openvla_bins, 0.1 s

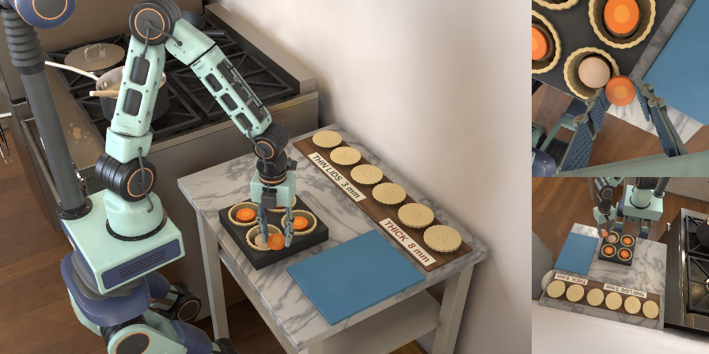R 26 144 1525, 5 79 61, 96 13 -25, 46. Base. Camera 1941, -4 -79 -62

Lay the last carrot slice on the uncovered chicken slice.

121 123 135 128 128 128 81 128 128 128
